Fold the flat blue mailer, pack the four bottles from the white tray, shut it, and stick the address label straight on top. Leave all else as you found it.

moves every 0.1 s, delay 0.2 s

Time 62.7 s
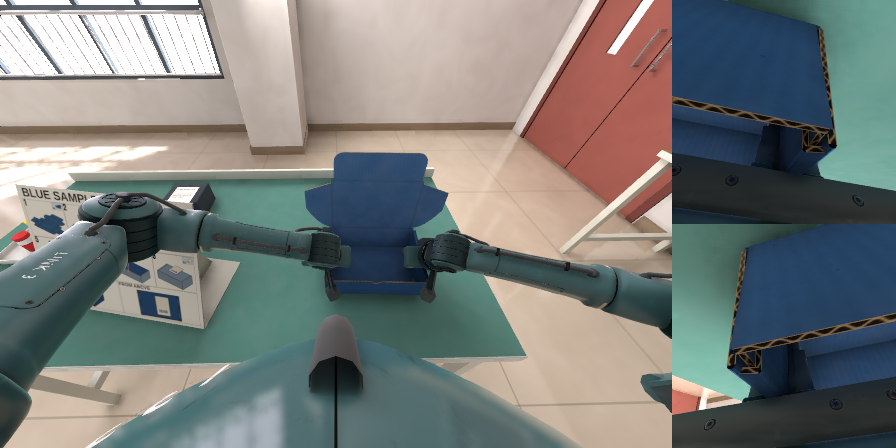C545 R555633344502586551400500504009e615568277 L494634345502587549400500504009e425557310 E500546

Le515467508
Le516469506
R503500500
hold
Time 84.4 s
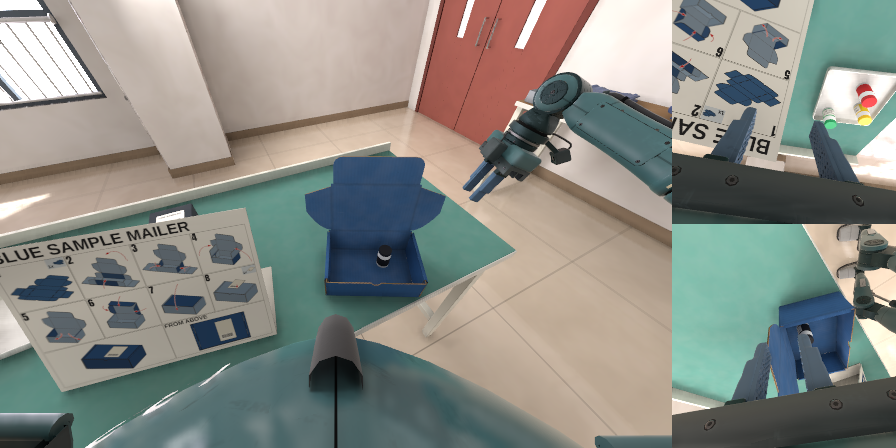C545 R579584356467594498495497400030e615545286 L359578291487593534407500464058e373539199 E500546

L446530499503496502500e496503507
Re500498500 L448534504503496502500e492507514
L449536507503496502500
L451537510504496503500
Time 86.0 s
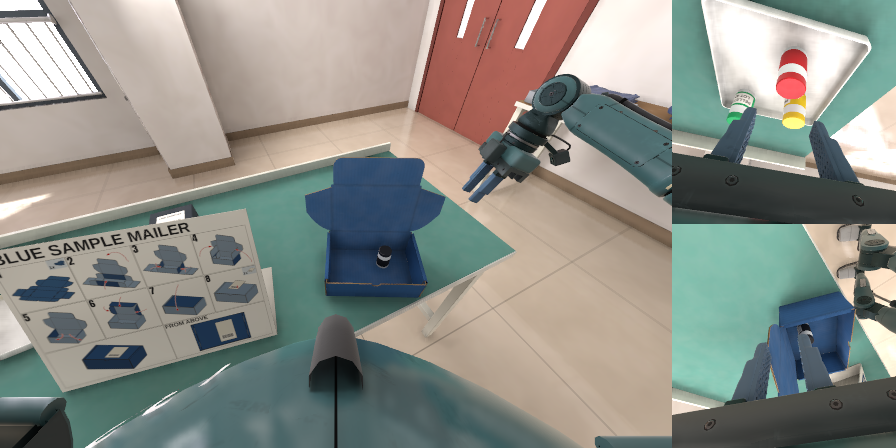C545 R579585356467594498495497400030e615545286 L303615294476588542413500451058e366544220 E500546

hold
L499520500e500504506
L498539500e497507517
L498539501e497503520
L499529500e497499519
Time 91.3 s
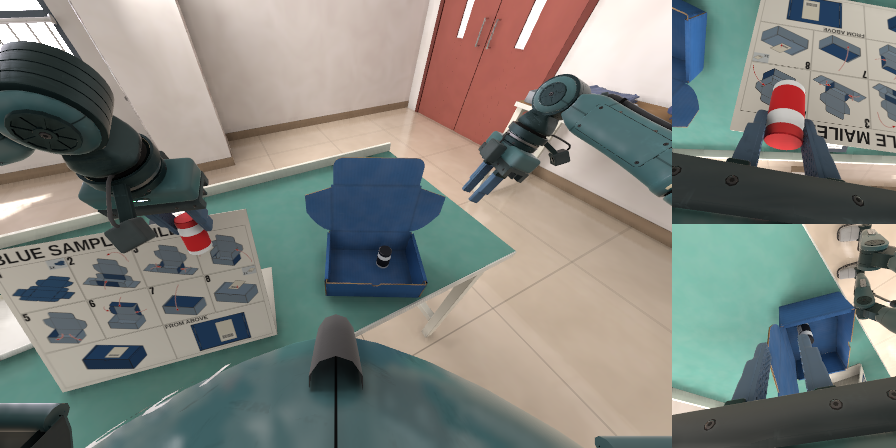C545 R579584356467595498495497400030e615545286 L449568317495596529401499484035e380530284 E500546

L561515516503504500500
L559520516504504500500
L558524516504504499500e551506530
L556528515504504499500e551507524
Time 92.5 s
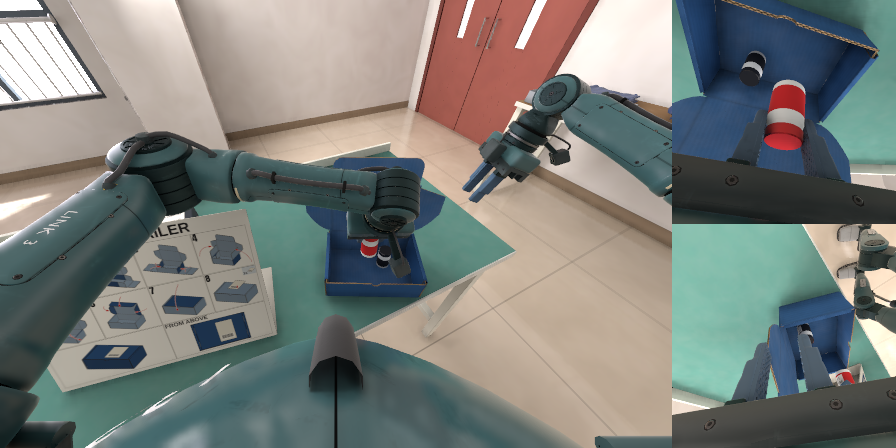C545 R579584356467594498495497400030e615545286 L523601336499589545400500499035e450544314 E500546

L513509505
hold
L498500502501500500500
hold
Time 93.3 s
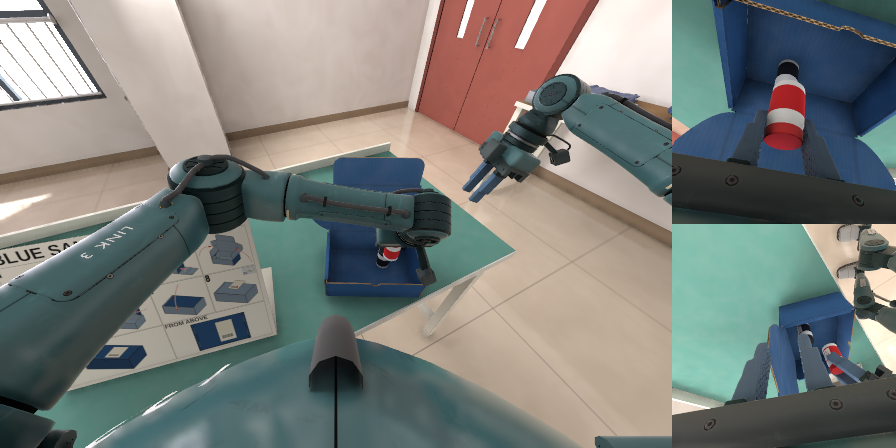C545 R579584356467594498495497400030e615545286 L533610338500587549400500501035e459549312 E500546

L500548500e505524493
L500538500e504517494
L500525500
L500512500
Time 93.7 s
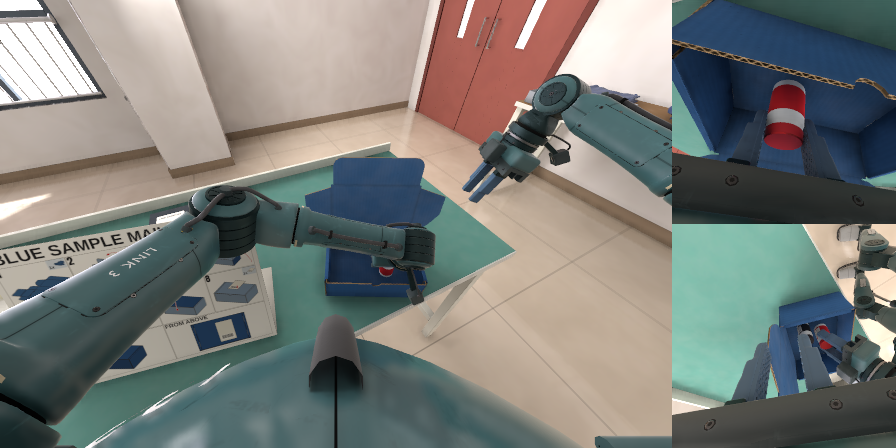C545 R579585356467594498495497400030e615545286 L532628338500587549400499501035e460558309 E500546

hold
hold
L500502500499500500523
hold
hold
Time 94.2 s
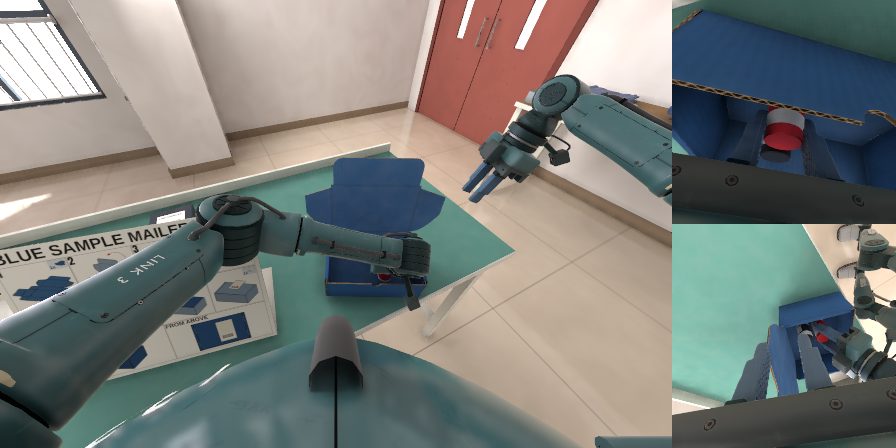C545 R579585356467594498496497400030e615545286 L533632339500587549400499501035e462561308 E500546

hold
L500498500
L499478500
L498453500
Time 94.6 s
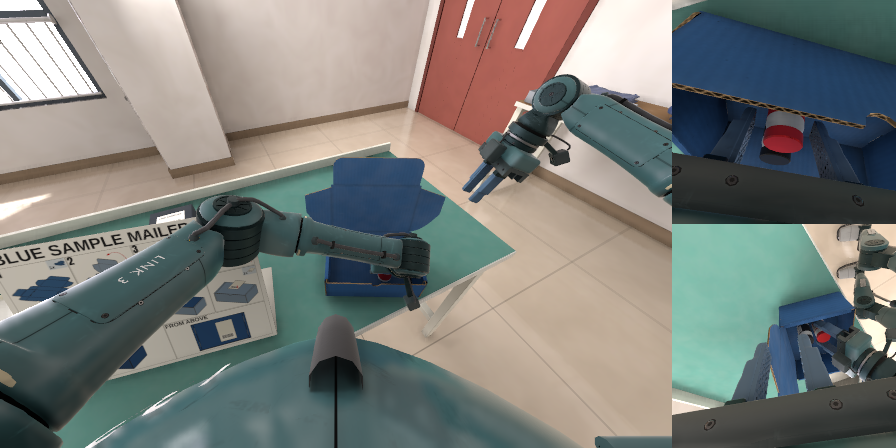C545 R579585356467594498495497400030e615545286 L533632338500588548400499501058e462561308 E500546

L489442497499499500500e482469511
L477445494497498500500e473469511
L463453491496497500500e463473509
L453461488495496500500e454479506
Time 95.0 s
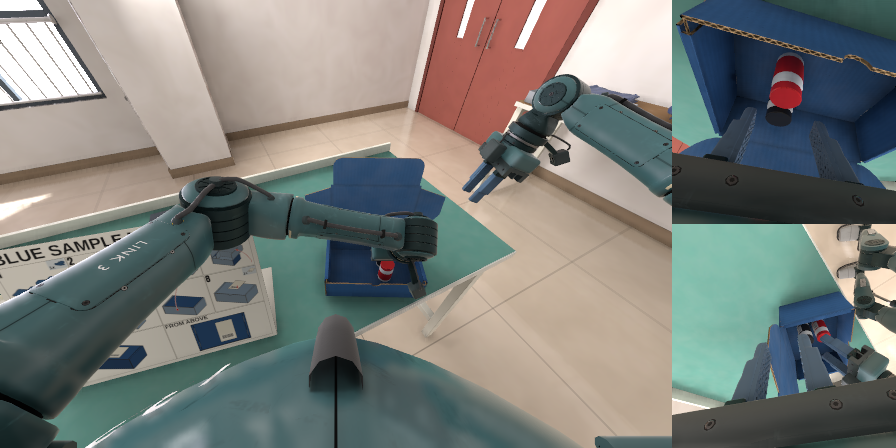C545 R579585356467594498496497400030e615545286 L529613338500588548400500500058e454550313 E500546

L447465487494496500500e450482502
L446467487494496500500e449483498
L447466487494495500500e449481495
L447467486494495500500
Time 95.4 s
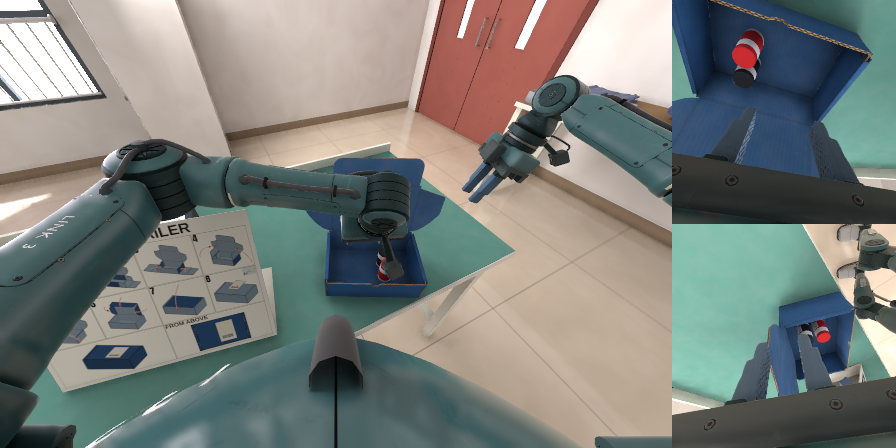C545 R579585356467594498496496400030e615545286 L512598333499591542400501496058e438543314 E500546

L446467486494495501500
L445468486494496501500
L444470486494496501500
L443473486495495501500
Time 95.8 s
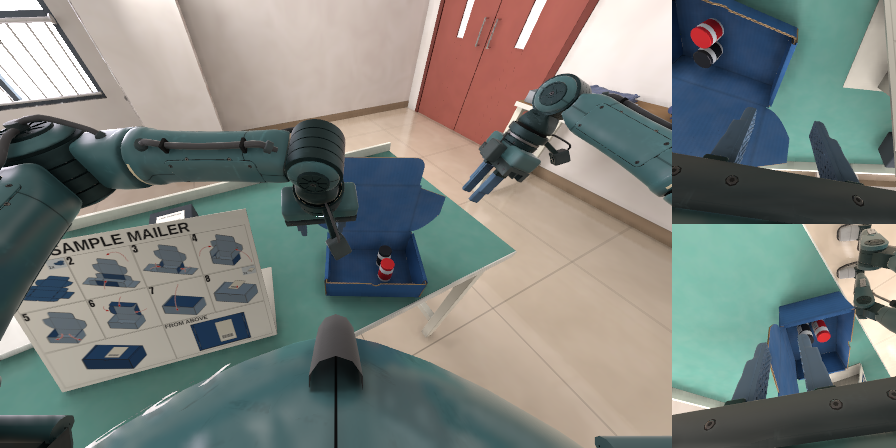C545 R579584356467594498495497400030e615545286 L486581327496594533401500488058e411534308 E500546

L441477486497495500500e450490465
L439482485498495501500e448492458
L438487484499495501500
L438491484500495501500
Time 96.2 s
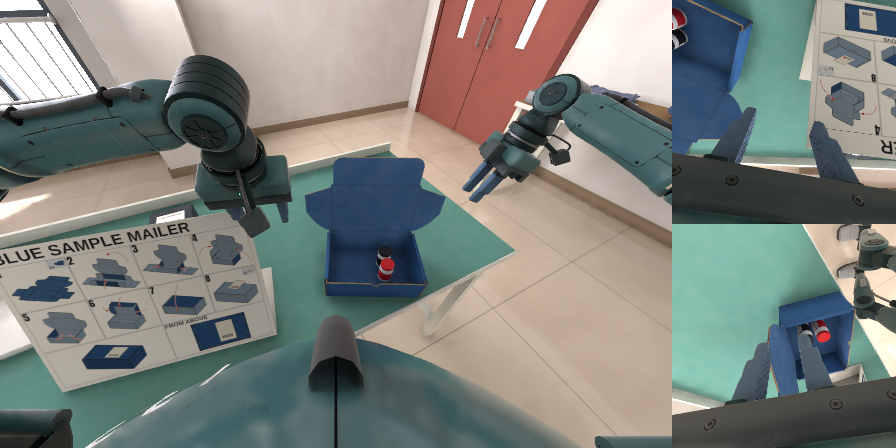C545 R579585356467594498495496400030e615545286 L465571322495596529401500483058e394531298 E500546

L437495484501495501500
L436498483502495502500
L436499483502495502500
L437499484502494502500
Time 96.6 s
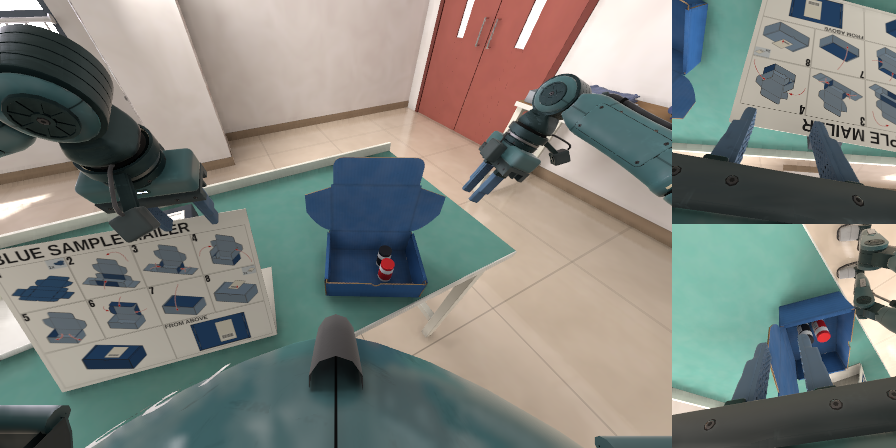C545 R579584356467594498496496400030e615545286 L435566314492595529403499475058e370533267 E500546

L437499484502495502500
L437499484503495502500
L437499484503495501500
Re500499500 L437499483503495501500e508509441
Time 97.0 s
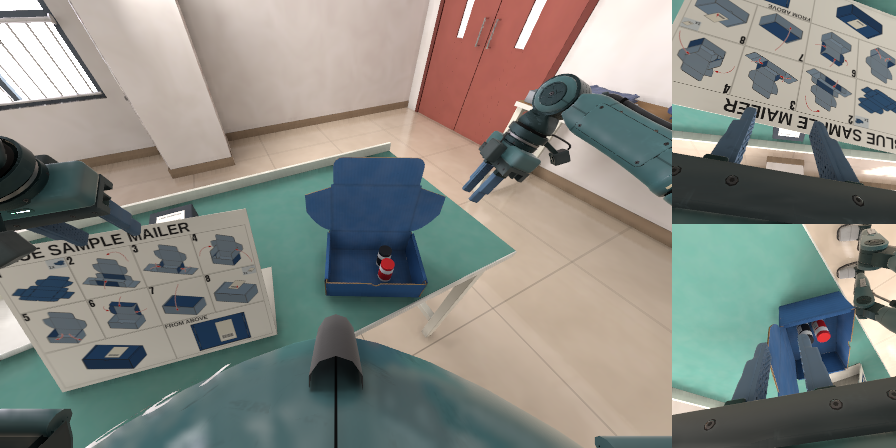C545 R579584356467594498496497400030e615545286 L407565307487594532405498468058e364536235 E500546

L437499484503495502500e511509451
L438500484503495502500e512509458
L438501484502495502500e512505465
L437502486503495502500e510506476
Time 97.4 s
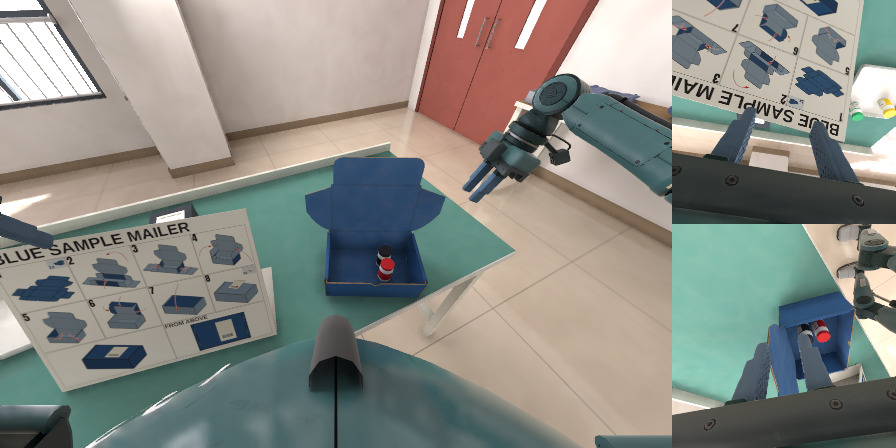C545 R579584356467594498496497400030e615545286 L380565301484592535408498461058e368540212 E500546

L437505490503494502500
L438511494503494502500
L440518502504495502500
L444527510505494503500e498503506
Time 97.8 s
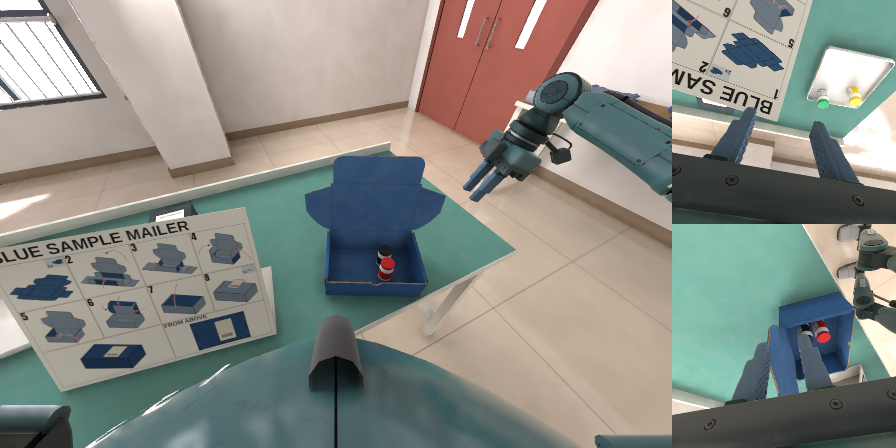C545 R579583356467594498495497400030e615544286 L353566295479590538411499454058e371540204 E500546

L451534519505494503500
L458540526505495503500
L463544530504495504500
L466544533505495504500
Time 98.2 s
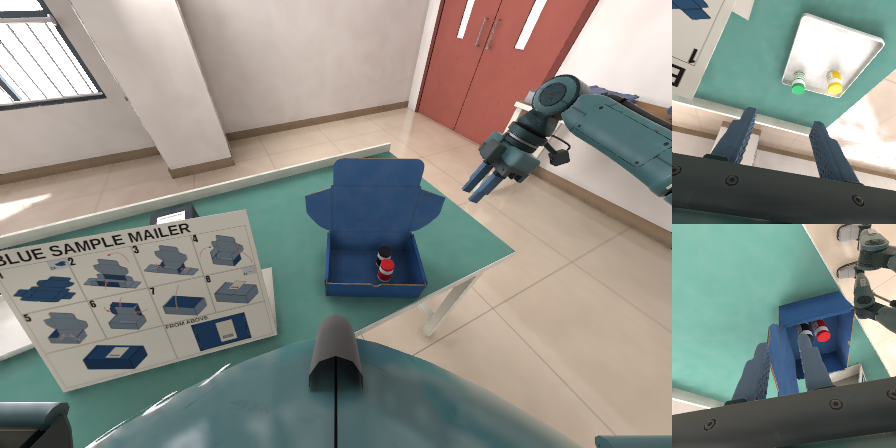C545 R579585356467594498496497400030e615545286 L330580300473587542415500447058e369542209 E500546

L469545534505495503500
L470545534505495503500
L471546535505496503500
L472545534505496503500
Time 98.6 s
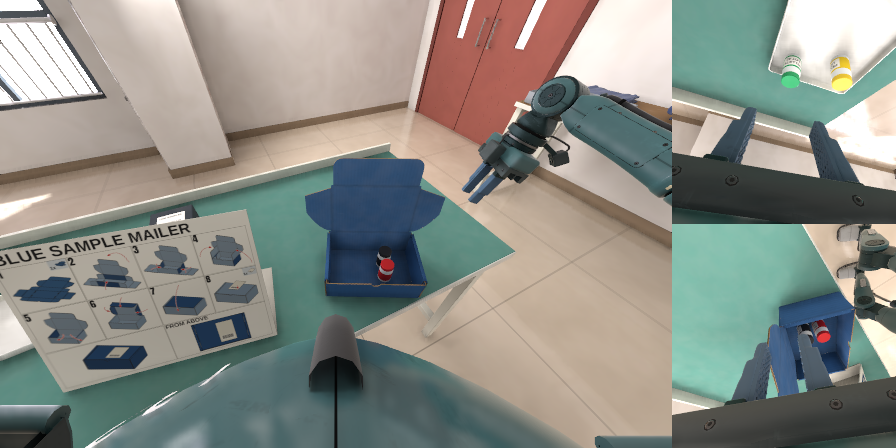C545 R579585356467594498495497400030e615545286 L314600313466583545420499441058e365541225 E500546

L482529524503497502500
L494511511
hold
hold
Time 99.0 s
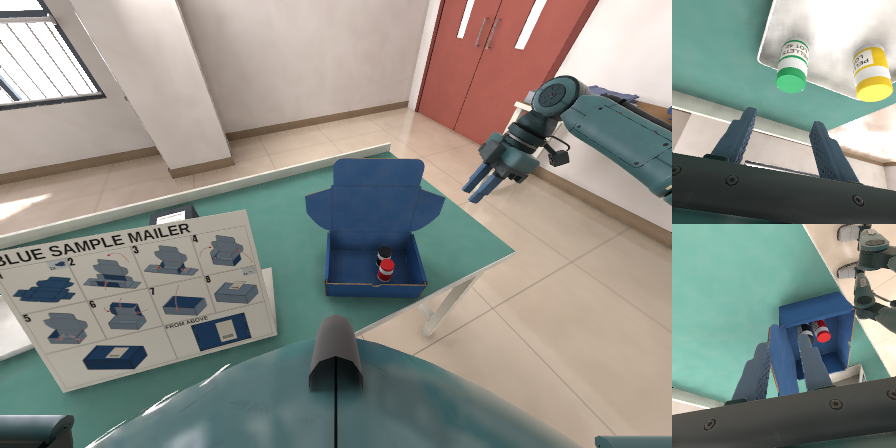C545 R579585356467594498495496400030e615545286 L305615323461579547423500437058e364540241 E500546

hold
hold
L501500502
hold
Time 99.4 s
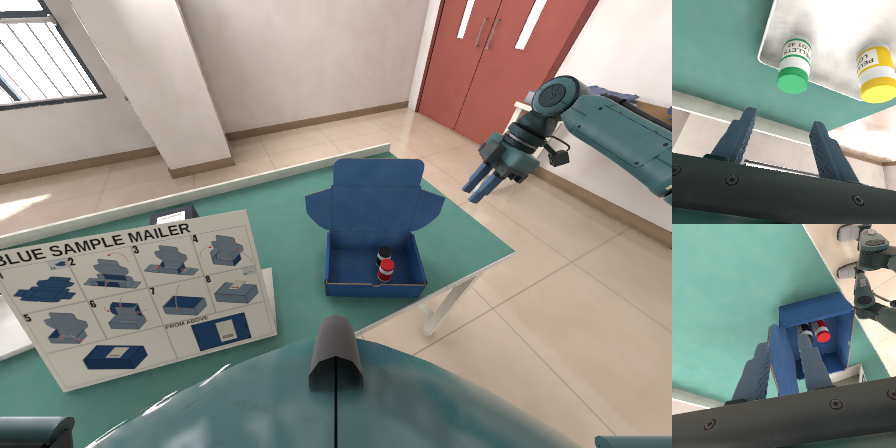C545 R579585356467594498495497400030e615545286 L304615324461579547423500437058e364540242 E500546

hold
hold
L499520500
L498539500
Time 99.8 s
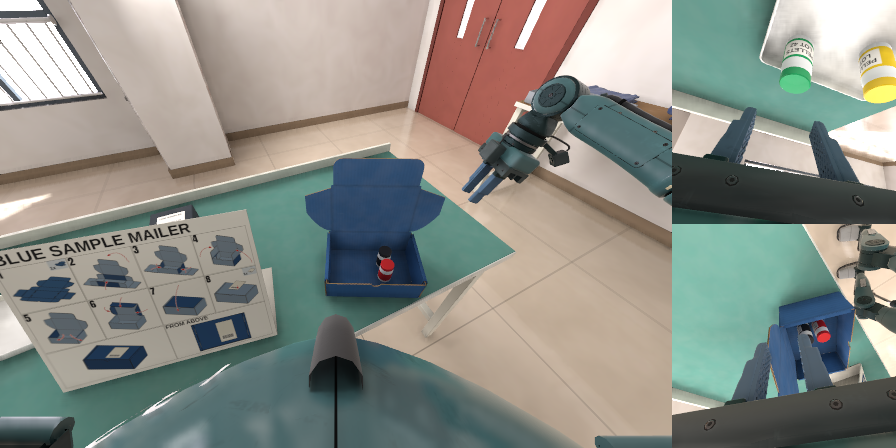C545 R579585356467594498495497400030e615545286 L305615325461579547423500437058e364540242 E500546

L498542500
L499532499501500501500
L500517499
hold
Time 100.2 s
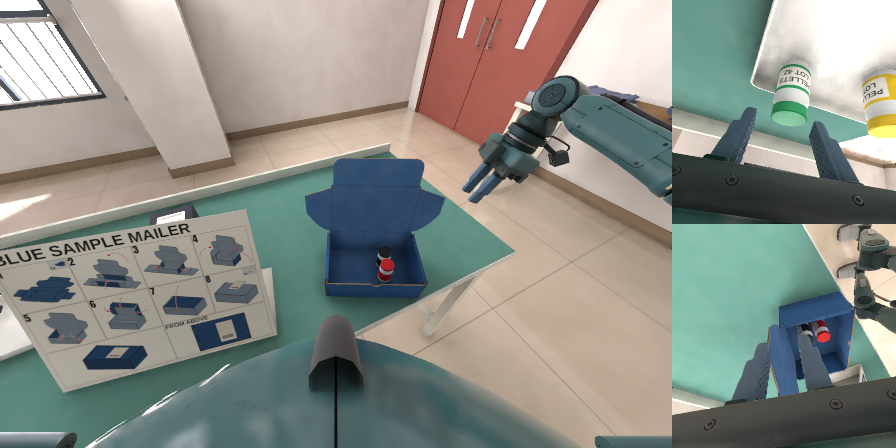C545 R579585356467594498495496400030e615545286 L304628325461579547423500437058e365543250 E500546

hold
hold
hold
hold
hold
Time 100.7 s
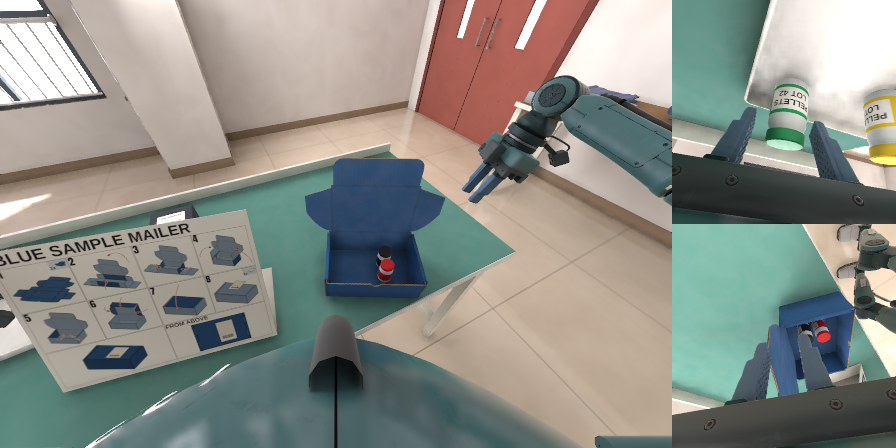C545 R579585356467594498495497400030e615545286 L304632325461578548423500437058e366545253 E500546

L499499499
hold
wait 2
L500500500500500500464
hold
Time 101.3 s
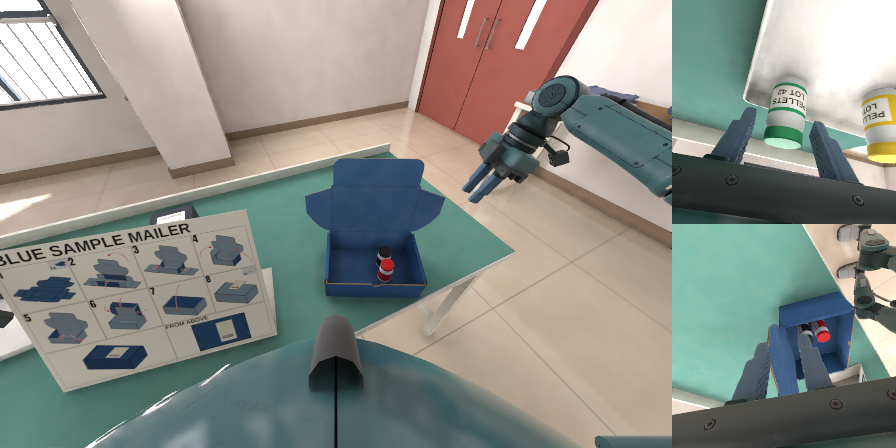C545 R579585356467594498495497400030e615545286 L304632324461578548423500437058e366545252 E500546

hold
hold
hold
hold
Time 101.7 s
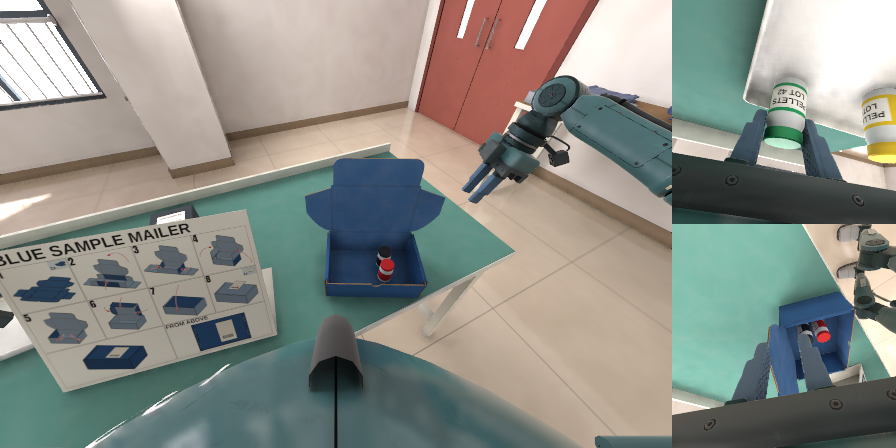C545 R579585356467594498495497400030e615545286 L304632324461578548423500437036e366545252 E500546

L500486500
L500460500
L503442497499500499500
L508439493
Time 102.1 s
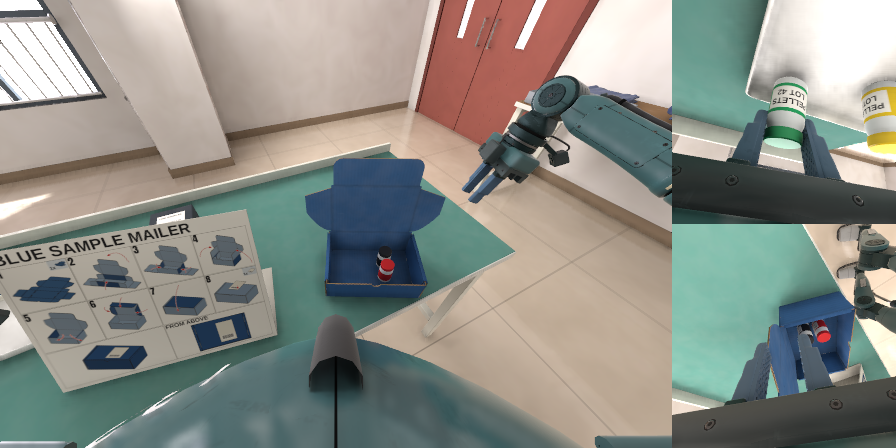C545 R579585356467594498495496400030e615545286 L304624324461579548423500437035e365542247 E500546

L516444488498502499500
L527451480497504498500
L535455475496504497500e506506455
L537457473496504496500
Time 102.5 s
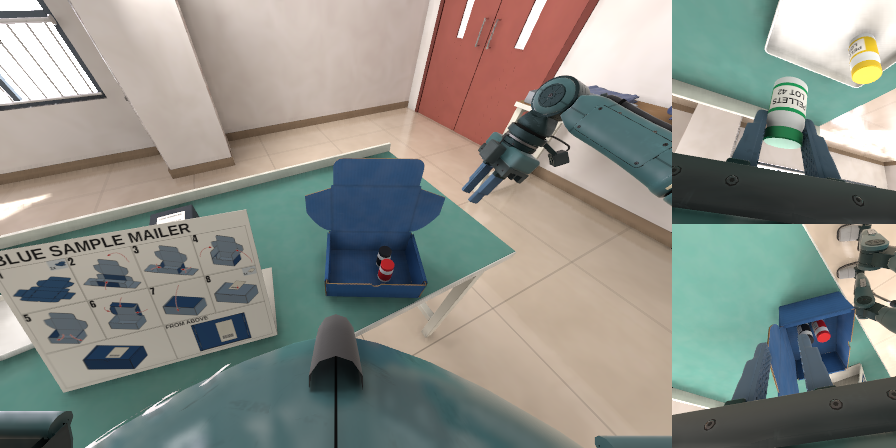C545 R579585356467594498496496400030e615545286 L309602321463580547421499438035e364540233 E500546

L538458474495505496500
L540459474495506496500
L542460475495506496500
L545461477495505496500e506503484
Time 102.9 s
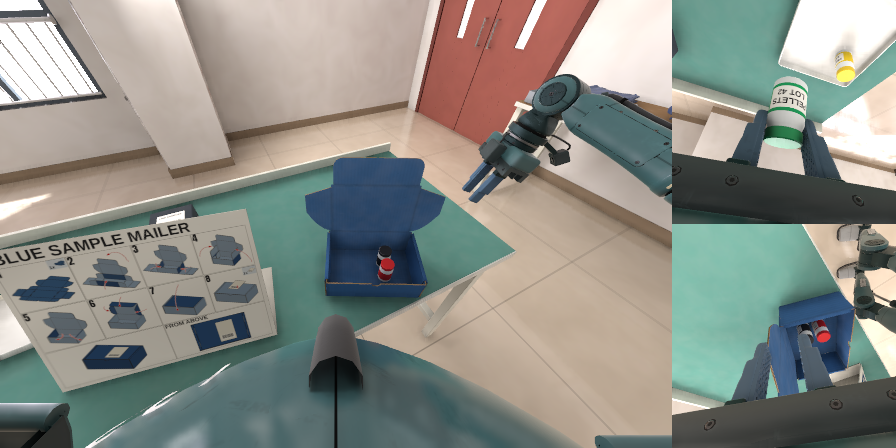C545 R579585356467594498495497400030e615545286 L327580307470585543417499444035e368542213 E500546

L550465482495506497500e504503490
L555472489496506497500e502499495
L560480497496506497500e498498504
L563487503496506497500e496497509
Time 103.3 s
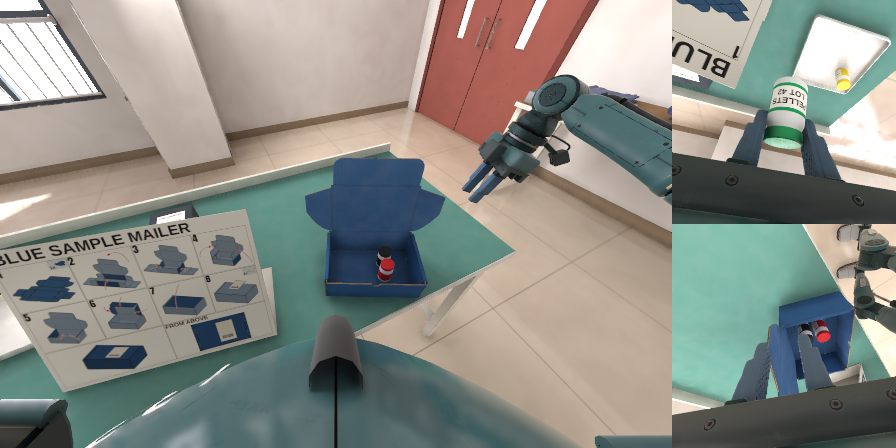C545 R579585356467594498496497400030e615545286 L345566300475588540414499449035e370543208 E500546

L564493508497506498500e493498517
L564498514498506498500
L564504516498506498500
L565504518498506498500
